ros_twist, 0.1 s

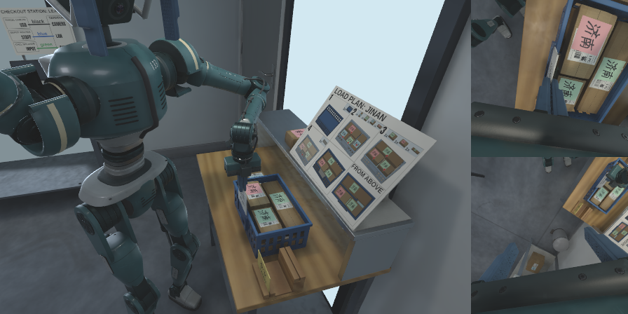R 371 -190 722, 0 0 -100, 0 100 0, 110. L 326 176 200, 0 2 -100, 70 71 1, 1. Base. Camera 659 -444 775, -42 73 -54, 86 50 0

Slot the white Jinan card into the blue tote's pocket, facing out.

right_twist: {linear: {x: 0.000, y: 0.000, z: 0.000}, angular: {x: 0.00, y: 0.00, z: 0.00}}
right_gripper: {position: 0.110}
left_twist: {linear: {x: 0.001, y: -0.002, z: -0.021}, angular: {x: 0.00, y: 0.00, z: 0.00}}
left_gripper: {position: 0.000}
cmd_vel: {linear: {x: 0.000, y: 0.000}, angular: {z: 0.00}}
